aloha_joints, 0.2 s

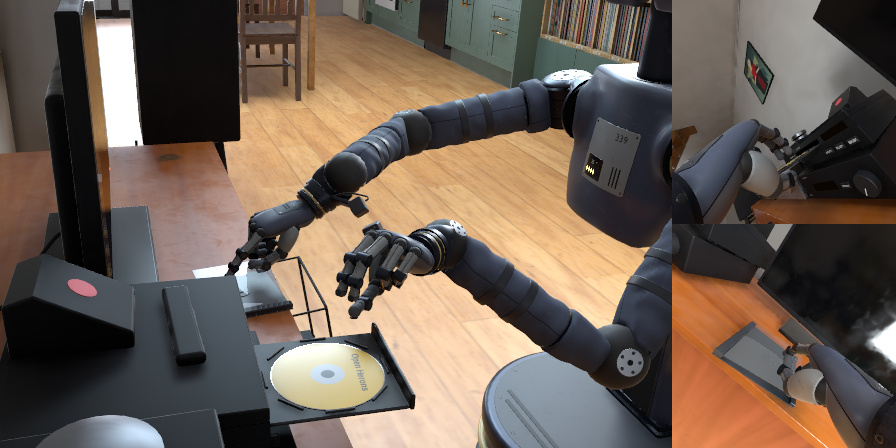R joints 76 16 -79 70 32 -55 56, 744 -24 674, 30 5 -95, 94 15 30, 0, tips 33 78 95, 29 110 121, 5 40 64, -10 37 59, -22 37 54. L joints 35 13 -22 97 122 66 -123, 692 308 802, 68 57 -46, -35 -29 -89, 23, tips 15 -28 124, 24 -65 125, 6 -66 125, -10 -40 66, -21 -39 60. Torso joints 394. Camera 948 1064 1246, -27 -88 -40, -96 28 3
[0.615, 0.225, -0.377, 1.685, 2.123, 1.150, -2.142, 0.24, 0.015, -0.028, 0.124, 0.024, -0.065, 0.125, 0.006, -0.066, 0.125, -0.010, -0.040, 0.066, -0.021, -0.039, 0.060, 1.330, 0.279, -1.371, 1.218, 0.565, -0.961, 0.977, 0.00, 0.033, 0.078, 0.095, 0.029, 0.110, 0.121, 0.005, 0.040, 0.064, -0.010, 0.037, 0.059, -0.022, 0.037, 0.054, 0.394]

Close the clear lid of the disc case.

[0.615, 0.225, -0.378, 1.684, 2.123, 1.150, -2.141, 0.24, 0.015, -0.028, 0.124, 0.024, -0.066, 0.125, 0.006, -0.067, 0.125, -0.010, -0.040, 0.065, -0.021, -0.039, 0.059, 1.320, 0.254, -1.373, 1.179, 0.550, -0.939, 0.979, 0.00, 0.033, 0.077, 0.095, 0.029, 0.110, 0.121, 0.005, 0.040, 0.065, -0.010, 0.037, 0.060, -0.022, 0.038, 0.054, 0.394]
